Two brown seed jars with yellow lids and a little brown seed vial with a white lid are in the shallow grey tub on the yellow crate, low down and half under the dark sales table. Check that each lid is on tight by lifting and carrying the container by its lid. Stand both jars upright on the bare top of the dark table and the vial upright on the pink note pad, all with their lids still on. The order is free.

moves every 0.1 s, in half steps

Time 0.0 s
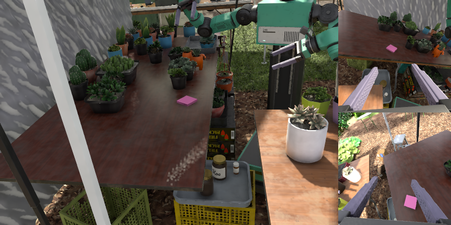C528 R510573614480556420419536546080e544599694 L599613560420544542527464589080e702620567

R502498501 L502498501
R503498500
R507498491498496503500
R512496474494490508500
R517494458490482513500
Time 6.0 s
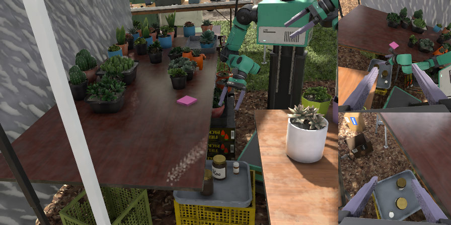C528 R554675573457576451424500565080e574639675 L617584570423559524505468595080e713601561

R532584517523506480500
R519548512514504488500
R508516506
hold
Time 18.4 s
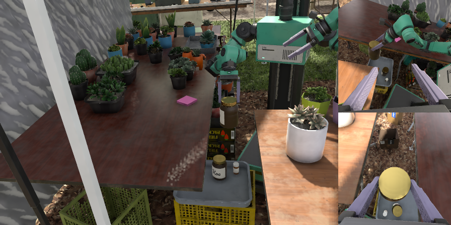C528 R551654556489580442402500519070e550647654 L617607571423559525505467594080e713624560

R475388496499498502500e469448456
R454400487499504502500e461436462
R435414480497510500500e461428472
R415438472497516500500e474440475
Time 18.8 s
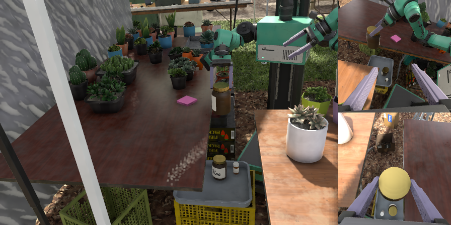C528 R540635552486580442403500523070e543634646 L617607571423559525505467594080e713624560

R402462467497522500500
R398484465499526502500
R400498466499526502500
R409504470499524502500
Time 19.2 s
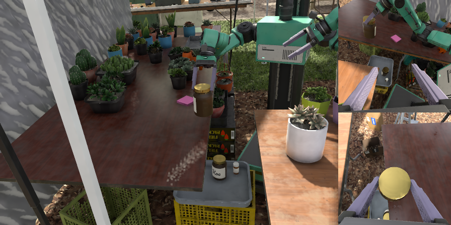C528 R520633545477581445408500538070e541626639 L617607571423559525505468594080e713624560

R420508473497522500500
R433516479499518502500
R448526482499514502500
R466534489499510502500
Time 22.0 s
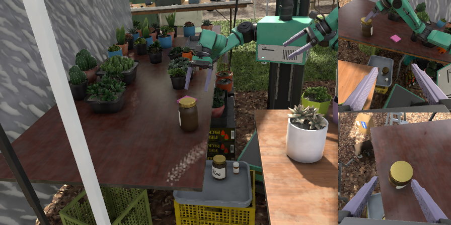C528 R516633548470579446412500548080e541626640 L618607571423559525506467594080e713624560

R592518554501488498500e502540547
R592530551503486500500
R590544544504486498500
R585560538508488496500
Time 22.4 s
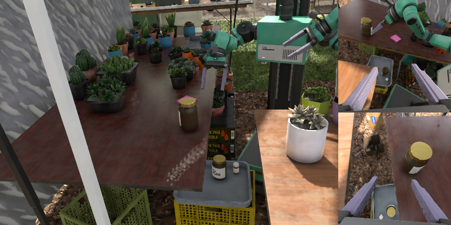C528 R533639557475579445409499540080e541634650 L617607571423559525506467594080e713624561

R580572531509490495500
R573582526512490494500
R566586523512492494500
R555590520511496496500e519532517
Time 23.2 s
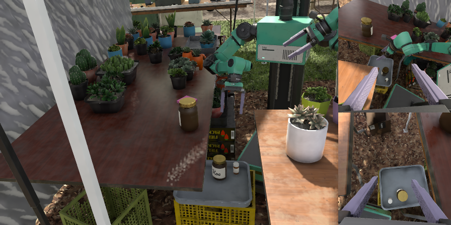C528 R557679568482588456408500538080e549646662 L618607571423559525506467594080e713624560

R509600535504516498500
R502600537503520500500
R496598538500524500500e529522535
R491596538500526500500
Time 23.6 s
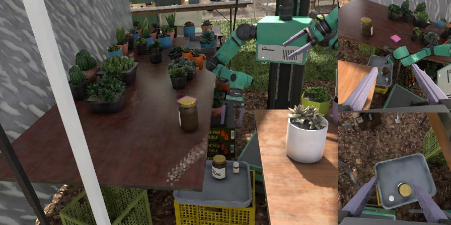C528 R557701576476589461415500552080e553651670 L617607571423559525505467594080e713624560

R488596541500526500500
R488598541500526500500
R487598540500526500500
R487596540500528500500
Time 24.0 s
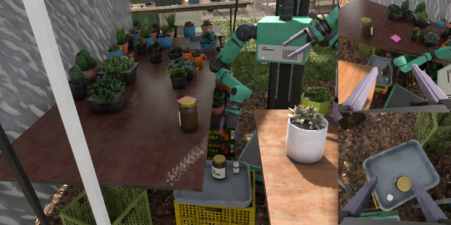C528 R554720583470589466425500566080e559654675 L617607571423559525505468594080e713624560

R487596540499528502500
R487596540499526502500
R489594540498526499500
R490586535498524499500
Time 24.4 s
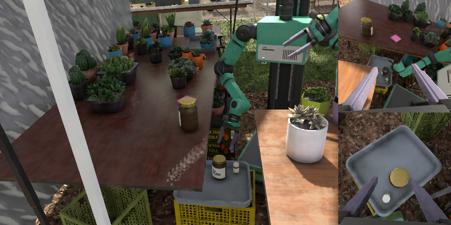C528 R551744592463589473442500581080e566659675 L617607571423559525505468594080e713624560

R491572531500520500500
R494546521500514500500
R497518510
hold
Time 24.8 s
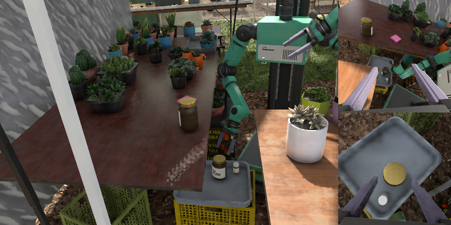C528 R550752596461589476449500586080e571661673 L618607571423559525505468594080e713624560

L500498503
hold
R492506497
R479520488
R472530484
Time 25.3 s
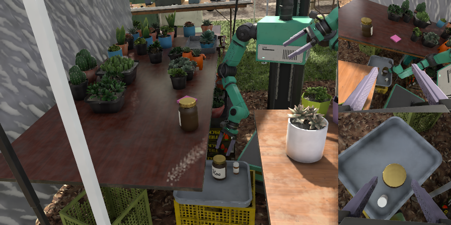C528 R548754595461589476449500586080e571662670 L618607571423559525505468594080e713624560

R475534486
R482536491
R489534494
R495528496
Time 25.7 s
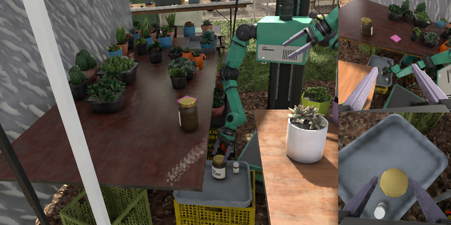C528 R543762592461589476449500586080e573663663 L617607571423559525505468594080e713624560

R500522500
R499514502
hold
hold
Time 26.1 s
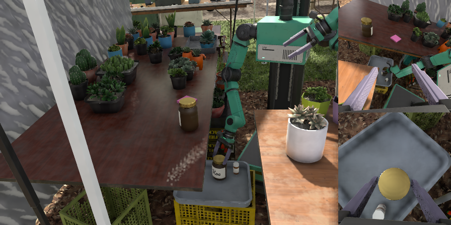C528 R543766592461589476449500586080e575664660 L617607571423559525505468594080e713624560

R502500501
R502500501500500500460
R500498500500500500460
R500498500500500500460
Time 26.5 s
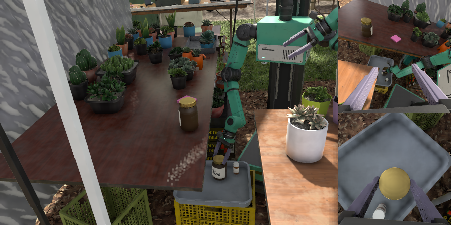C528 R543766592461589476449500586070e575664660 L618607571423559525505468594080e713624560

R499498502500500500460
R499498502500500500490
R500498500500500500490
R500492500500500500490
R500482500
R499468502
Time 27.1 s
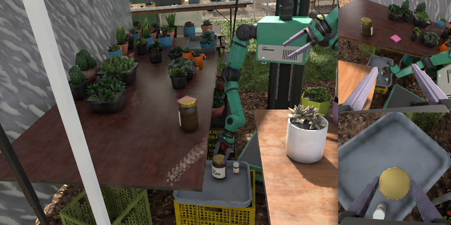C528 R543764592461589477449500586070e574663661 L617607571423559525505467594080e713624560

R502460501
R502462501
hold
R500492500
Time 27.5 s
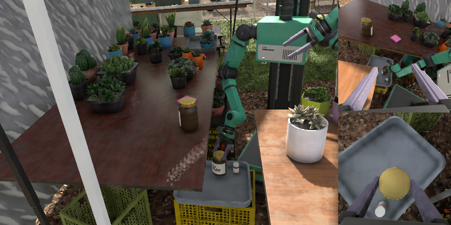C528 R543758592461589477449500586070e571662666 L617607571423559525506468594080e713624560

hold
R500496500
R500496500499500502500
R506484482499492502500
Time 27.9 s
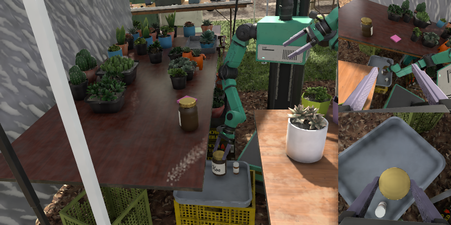C528 R543758592461589476449500586070e571662666 L617607571423559525505467594080e713624560

R519468456500482500500
R527456432500472500500
R532454419499466502500
R532452416499462502500
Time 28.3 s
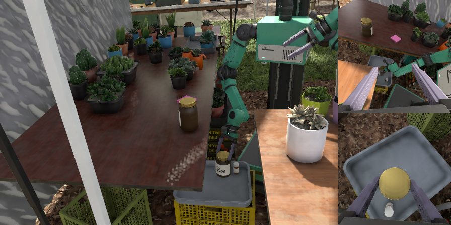C528 R548751579465589470434499575070e569661661 L617607571423559525505468594080e713624560

R534446417498462499500
R529430426498462499500
R523412437497464500500e474484485
R517398455499468502500
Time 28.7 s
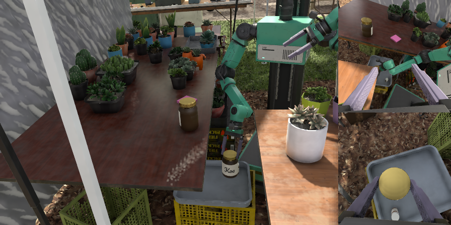C528 R554737563475589461415500553070e564658655 L617607570423559525505467594080e713624560

R511390473499472502500
R504386488498476499500
R498386499498482499500
R496384505499484502500
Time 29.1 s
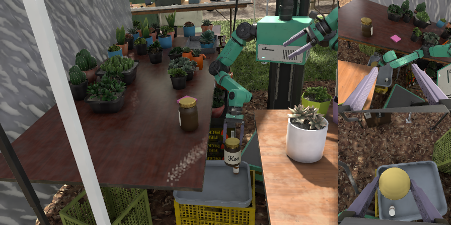C528 R556713559483589457407500537070e555652658 L617607571423559525506467594080e713624560

R495386509499486502500
R493386512500486500500
R493386512500486500500e470468507
R493384512499486502500
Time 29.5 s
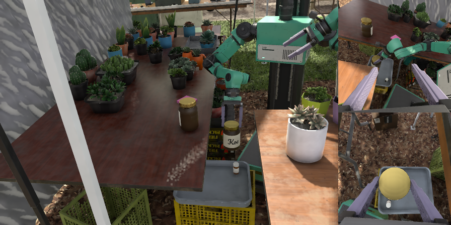C528 R555693561487589456404500527070e547645660 L617607571423559525506467594080e713624560

R494384511497488500500
R494384511497488500500
R493384512500486500500
R490384513500486500500
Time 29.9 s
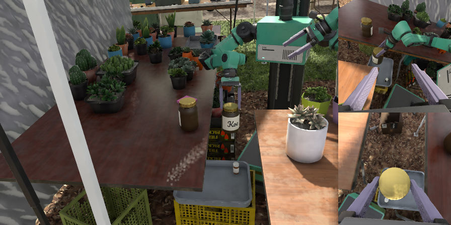C528 R554669563492589455401500517070e542636659 L617607571423559525506467594080e713624560

R490384510497488500500
R479388511497492500500
R465390513
R440406512500504500500e482452494
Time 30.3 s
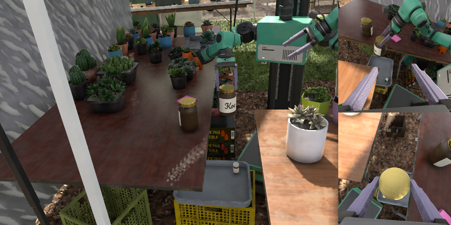C528 R551645566496589454400500508070e538628656 L617607571423559525506467594080e713624560

R417428509497514500500e485456503
R398456507497522500500e490472510
R394482507499528502500
R398498505500528500500
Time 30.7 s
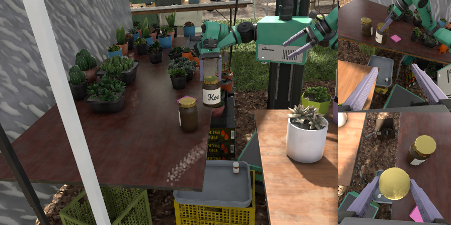C528 R530633567490589455402500521070e535621657 L617607571423559525505468594080e713624560

R406506503500528500500
R421514504499524502500
R435524505499520502500
R456534504499514502500
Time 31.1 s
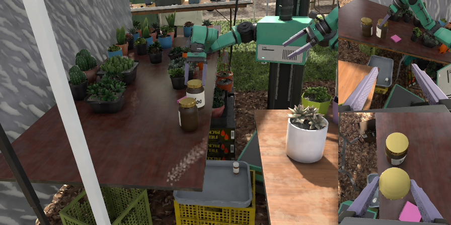C528 R512637568483589457407500537070e535621657 L617607571423559525505468594080e713624560

R475538503499508502500
R490534503
R499526502500502500500
R502514501
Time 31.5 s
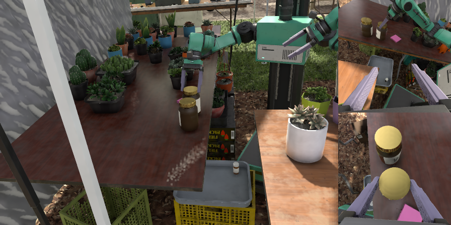C528 R509644568481589458409500540070e535623659 L617607571423559525505468594080e713624560

hold
hold
hold
R502504501500500500510
hold
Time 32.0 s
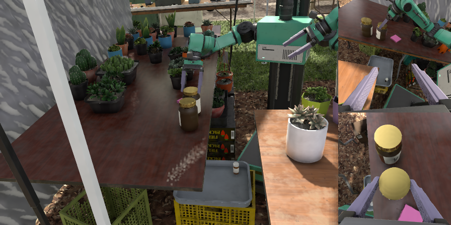C528 R509645568481589458409500541070e536623659 L617607571423559525506468594080e713624560

hold
hold
R502492504
R502472507
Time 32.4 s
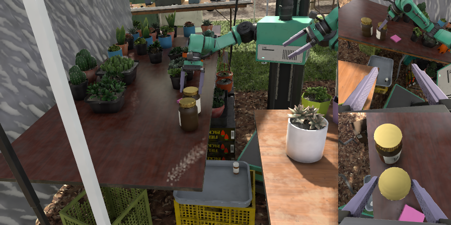C528 R509645568481589458409500541080e535623660 L617607571423559525505467594080e713624560

R509452507
R530440500
R553446490500498500500
R576474477500496500500
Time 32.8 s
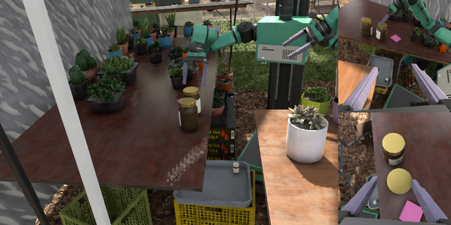C528 R515635568481588457409500540080e535620656 L617607571423559525505468594080e713624560

R590508471500496500500
R592536475500496500500
R587556486501496498480
R578568500501496498500
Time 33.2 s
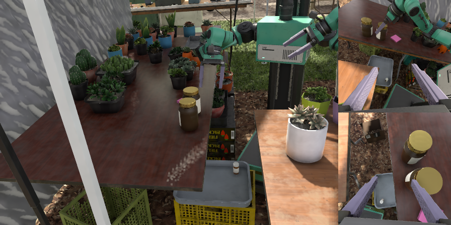C528 R534641562482589457407500538080e537625652 L617607571423559525506467594080e713624560

R569578508503496500500
R562584515504496498500
R558588520504496498500
R553588523504496498500
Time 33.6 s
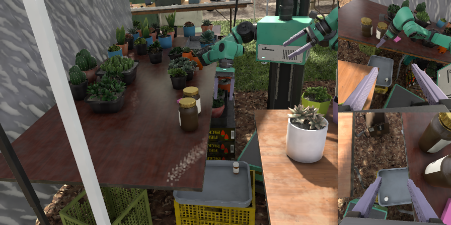C528 R546656564484590459407499536060e539632657 L617607571423559525506468594080e713624560

R550590524
R550590524502498497500
R550590524504498498500
R550590524504496498500
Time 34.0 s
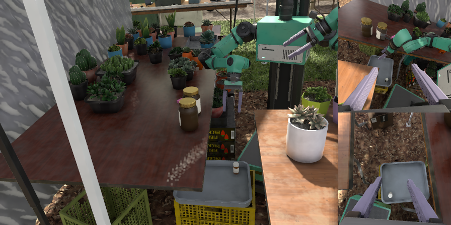C528 R558679570486591461406500534060e542638662 L617607571423559525506468594080e713624560

R550590524504496498500
R547590524504498498500
R545592527
R541594529503500500500
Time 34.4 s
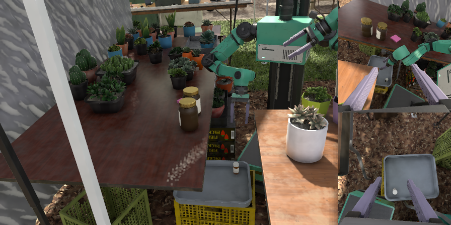C528 R567696574487592464405500532060e547644664 L617607571423559525506468594080e713624560

R534594531503500500500
R528594532501502498500e528528519
R522596534501504498500e530526520
R515596537501504498500e527522518
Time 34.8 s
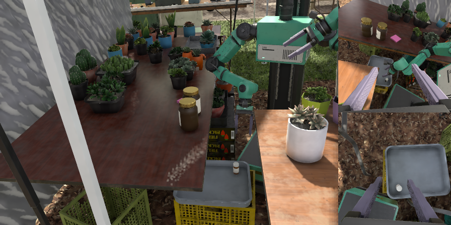C528 R575720581487593466406500534060e553650668 L618607571423559525505468594080e713624560

R508596539501506498500
R502596540500508500500
R497596543500508500500
R491594544500510500500
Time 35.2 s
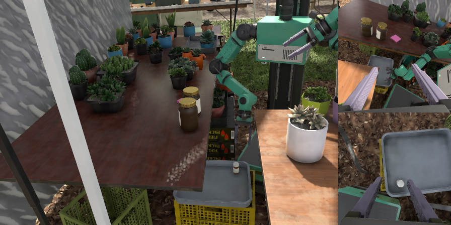C528 R575741590486593467408500539060e559654671 L618607571423559525505468594080e713624560

R487594543500510500500
R487592543500510500500
R487586540500510500500
R489572534498508499500
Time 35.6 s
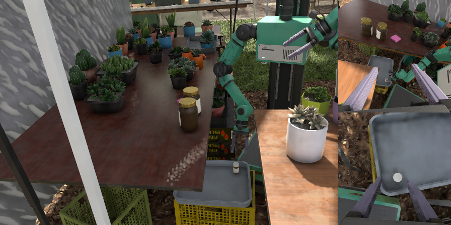C528 R573761598484594469411500545060e565659671 L617607571423559525505468594080e713624560

R491554528498506499500
R495528516
hold
hold
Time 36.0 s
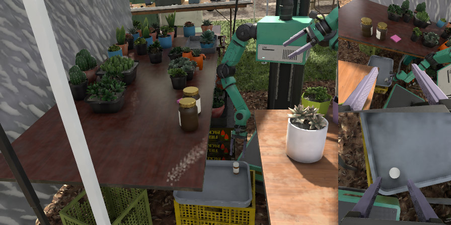C528 R572768602483594469412500548060e569661671 L617607571423559525505468594080e713624560

hold
hold
R493512489
R487526477
R488534476
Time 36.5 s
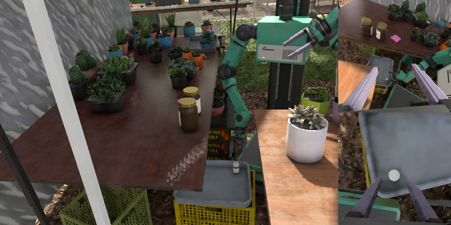C528 R571770601483594469412500548060e571662667 L617607571423559525505468594080e713624560

R492534481
R494532488
R496530495499500502500
R498524499
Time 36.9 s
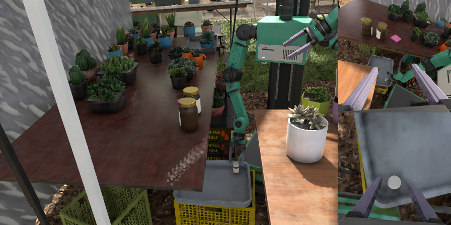C528 R569779597483593469412500548060e578664659 L617607571423559525505468594080e713624560

R500518500
R499510502
hold
hold
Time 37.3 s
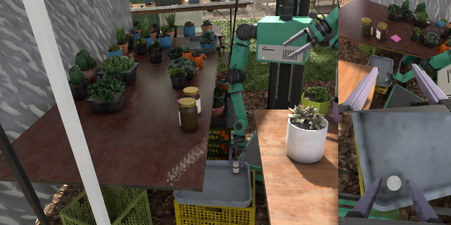C528 R569781597483593468412500548060e581665656 L618607571423559525505468594080e713624560

R502498501500500500460
R502498501500500500460
R500498500500500500460
R500500500500500500464
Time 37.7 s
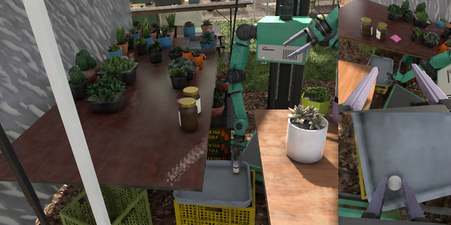C528 R569781597483593469412500548031e581665657 L618607571423559525506468594080e713624560

R500498500
R500488500
R499476502
R499466502
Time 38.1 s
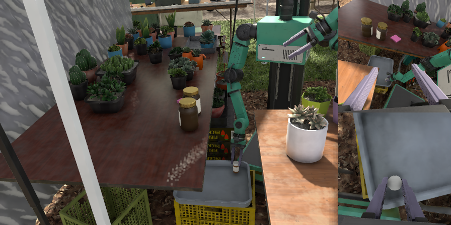C528 R569778597483593469412500548031e578665659 L617607571423559525506467594080e713624560

R500462503
R502474501
hold
R500498500
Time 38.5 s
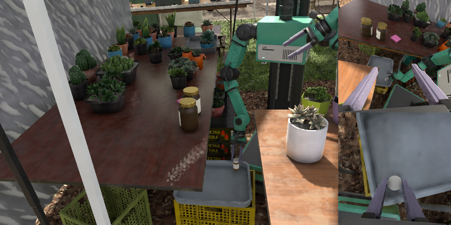C528 R569774597483593469412500548031e573663663 L617607571423559525506467594080e713624560

hold
R500496497
R503480477500496500500
R507462452500492500500
R509450429500488500500
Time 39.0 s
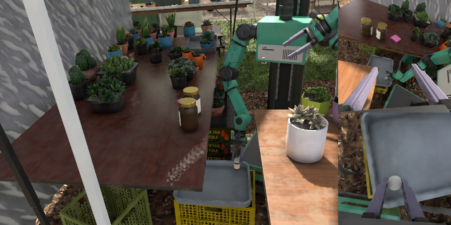C528 R569770592484593468411500545031e571662662 L617607571423559525506468594080e713624560

R512442416500486500500
R510430419500488500500
R501416433500490500500
R493406454
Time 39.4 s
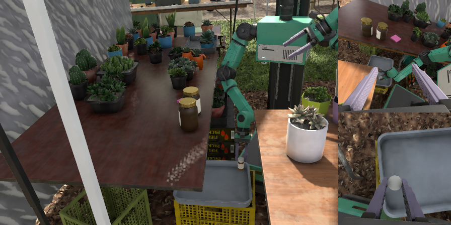C528 R571758576486593467408500538031e565659655 L618607570423559525505467594080e713624560

R488398470
R484394485500502500500e461476515
R479392494500504500500
R477392500500506500500
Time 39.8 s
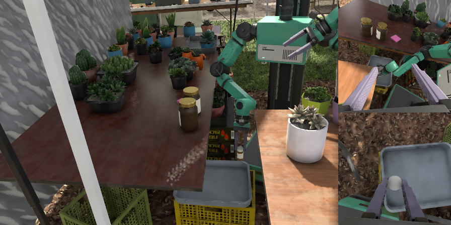C528 R568733571487593467407500537031e556653658 L617607571423559525506467594080e713624560

R476392504500506500500
R477394507500506500500
R475394509500506500500
R475392509500508500500
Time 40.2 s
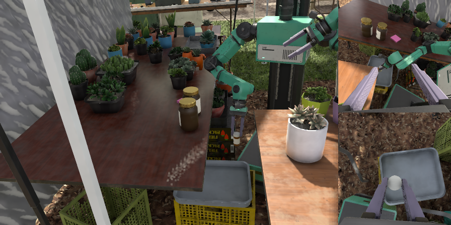C528 R563710572485593467409500541031e549646661 L617607571423559525506467594080e713624560

R475392509502508501500
R477394507502508501500
R477394507500508500500
R474392508
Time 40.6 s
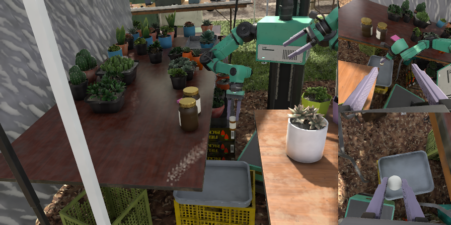C528 R558687573483593468411500545031e543639662 L617607571423559525506467594080e713624560

R474392508501506498500
R475392509501508498500
R471394511500510500500
R462398516500512500500e486472492
